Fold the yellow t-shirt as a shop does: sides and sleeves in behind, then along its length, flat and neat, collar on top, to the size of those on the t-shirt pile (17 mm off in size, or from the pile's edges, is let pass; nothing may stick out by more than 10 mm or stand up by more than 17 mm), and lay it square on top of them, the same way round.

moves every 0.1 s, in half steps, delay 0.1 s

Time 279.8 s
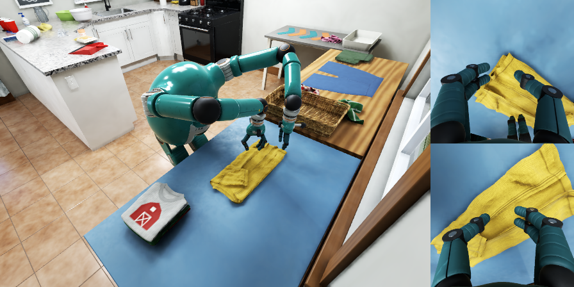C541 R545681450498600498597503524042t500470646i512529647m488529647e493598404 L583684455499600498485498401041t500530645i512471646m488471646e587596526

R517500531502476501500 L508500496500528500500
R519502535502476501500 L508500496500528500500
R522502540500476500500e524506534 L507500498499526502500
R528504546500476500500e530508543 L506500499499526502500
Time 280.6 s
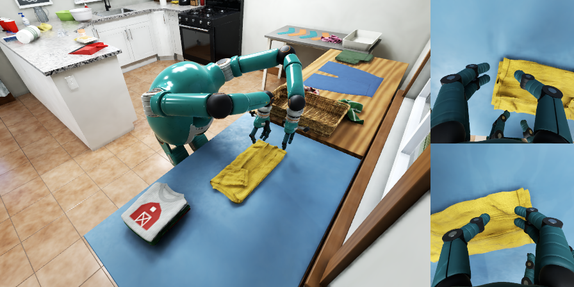C541 R554682466497600497582504557042t500470646i512529647m488529647e503603418 L586684453498600497447496416042t500530645i512471646m488471646e587598526

R525506537500476500500e520514540 L503500500500524500500
R519508527500476500500 L500504500500516500500
R514512521500480500500 L500510500
R510512513500488500500 L500514500
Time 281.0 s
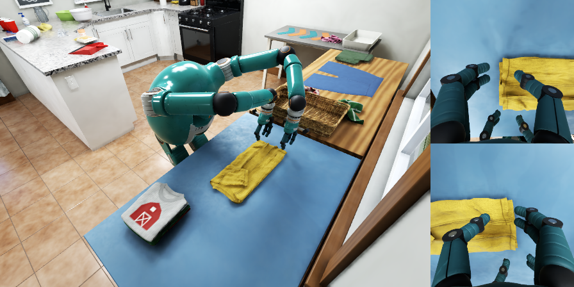C541 R559684474497600497571505570042t500470646i512529647m488529647e508606427 L586684454497600497433496426042t500530645i512471646m488471646e588599526

R507514508 L500520500
R505518504 L500524500
R502522504 L500524500
R503522502 L500520500
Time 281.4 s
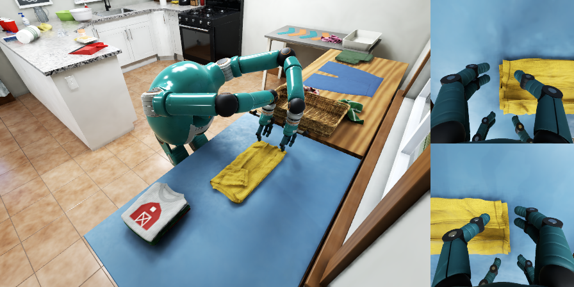C541 R561687476497600497567505574042t500470646i512529647m488529647e509609430 L586688453497600497433496426042t500530645i512471646m488471646e588601525

R502522501 L500518500
R500518500 L500516500
R500516500 L500514500
R500514500 L500512500
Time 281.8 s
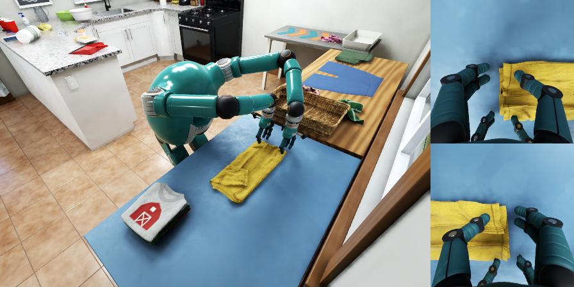C541 R561692477497600497567505574042t500470646i512529647m488529647e510613430 L586693453497600497433496426042t500530645i512471646m488471646e588603524

R500512500 L500512500
R500508500
R500504500
hold
